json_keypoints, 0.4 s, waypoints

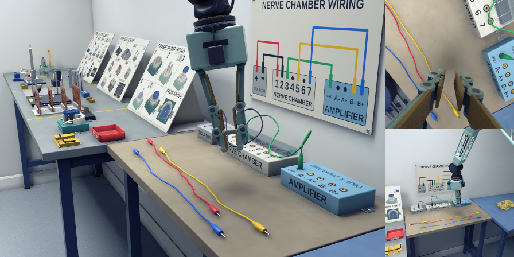R 821 121 121, 8 -16 -98, 83 -54 16, 22. Camera 365 -687 405, 40 88 -27, 91 -41 -1
{"arm": {"points": [811.3, 140.5, 239.2, 803.8, 132.1, 117.9, 838.3, 109.7, 124.5]}}

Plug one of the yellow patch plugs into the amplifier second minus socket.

{"arm": {"points": [801.8, 129.0, 208.1, 782.7, 75.1, 100.6, 822.7, 65.2, 106.5]}}
